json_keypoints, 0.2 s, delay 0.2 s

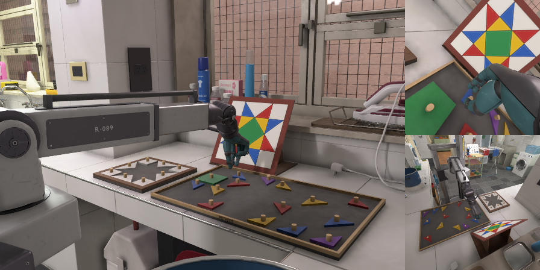R 780 -195 925, 0 1 -100, 100 -5 0, 22, tips 14 29 122, 23 66 123, 7 66 123, -8 31 78, -18 32 70. Base. Camera -388 -659 1307, 87 44 -21, 44 -90 -3
{"arm": {"points": [780.1, -195.4, 1045.4, 758.7, -193.5, 925.5, 801.1, -195.8, 925.4], "thumb": [14.4, 28.7, 122.1], "index": [23.5, 66.1, 123.3], "middle": [6.6, 66.1, 122.9], "ring": [-8.4, 31.5, 78.2], "little": [-18.4, 32.0, 70.5]}, "base": [0.0, 0.0, 0.000]}

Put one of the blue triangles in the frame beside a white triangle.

{"arm": {"points": [782.6, -216.3, 1034.9, 762.1, -214.7, 914.8, 804.1, -218.0, 915.0], "thumb": [14.6, 28.6, 122.1], "index": [23.4, 66.1, 123.2], "ring": [-8.5, 31.4, 77.1], "little": [-18.0, 32.4, 71.1]}}
